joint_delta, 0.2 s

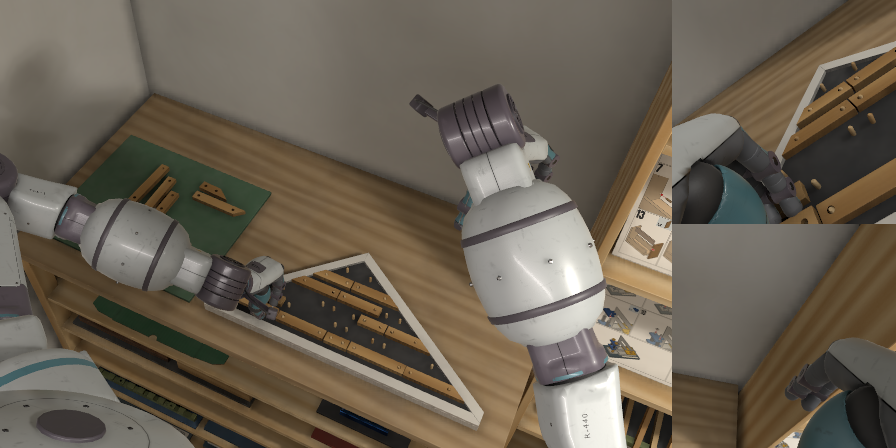R joints 108 16 -60 88 60 -108 60, 716 60 568, 0 0 -100, 100 0 0, 119, tips 21 -14 152, 30 130 154, 6 130 155. L joints 83 79 -100 129 30 -71 93, 514 403 48, -2 3 -100, -89 -46 0, 19, tips 22 -36 154, 34 -75 155, 9 -76 154. Torso joints 554. Base. Camera 54 -342 1391, 41 48 -78, 78 -62 3

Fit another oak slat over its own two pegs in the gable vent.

L500500500499500500500485t501497500i500501500m500502499 B500500500
